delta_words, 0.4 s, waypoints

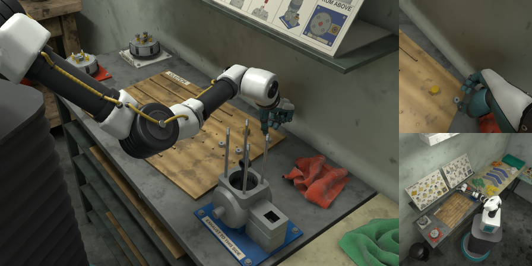R 200 696 924, 0 100 1, 64 -1 77, 26, tips 15 26 125, 23 67 125, 6 67 126, -10 40 66, -22 39 60. Base. Camera 759, 0 61 79, 100 0 0

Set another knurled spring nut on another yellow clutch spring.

R down 37 near 1 tipaway 0 close 1t500500500i500500500m500500500r500500499l500500500 B500500500
